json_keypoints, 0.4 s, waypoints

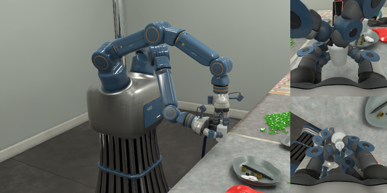R 627 -208 898, 0 0 -100, 49 -87 0, 0, tips 0 -14 114, 18 17 118, -16 -4 113. L 626 -205 844, 98 7 -21, 7 -100 0, 33, tips 0 28 115, 15 -27 117, -15 -28 117. Camera 1094 -1429 1403, -54 79 -30, 83 55 -4
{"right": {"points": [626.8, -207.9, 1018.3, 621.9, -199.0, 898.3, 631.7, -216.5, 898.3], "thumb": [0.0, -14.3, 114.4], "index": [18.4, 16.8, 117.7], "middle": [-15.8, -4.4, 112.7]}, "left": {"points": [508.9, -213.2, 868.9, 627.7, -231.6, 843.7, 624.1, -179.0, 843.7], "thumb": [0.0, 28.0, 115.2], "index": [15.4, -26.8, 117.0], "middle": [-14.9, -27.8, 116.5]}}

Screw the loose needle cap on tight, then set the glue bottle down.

{"right": {"points": [626.3, -204.3, 1018.7, 626.4, -194.2, 898.7, 626.1, -214.2, 898.7], "thumb": [2.0, 3.7, 101.4], "index": [8.4, -7.2, 100.9], "middle": [-14.8, -12.4, 106.7]}, "left": {"points": [508.0, -213.7, 867.7, 626.5, -224.6, 842.9, 623.8, -186.6, 842.8], "thumb": [0.0, 6.9, 103.5], "index": [14.6, -10.6, 109.5], "middle": [-14.8, -9.5, 108.0]}}
